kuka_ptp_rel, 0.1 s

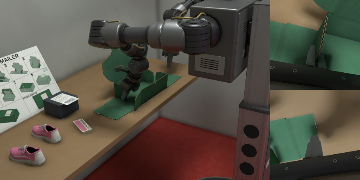R joints 99 41 -124 115 -60 -11 -18, 479 -299 56, 13 0 -99, -3 -100 0, 0. L joints 88 10 -120 110 -66 -39 8, 509 102 20, 47 -1 -88, -2 -100 0, 2. Torso joints 713. Base. Camera -397 1262 730, 53 -74 -42, -82 -57 -5

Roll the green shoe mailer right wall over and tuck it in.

R: PTP_REL {A1 -1.23, A2 -0.37, A3 -0.73, A4 -1.74, A5 0.96, A6 0.55, A7 -1.01}
L: PTP_REL {A1 -0.01, A2 0.07, A3 -0.01, A4 0.04, A5 0.06, A6 -0.05, A7 -0.05}
L: GRIP(0.3)
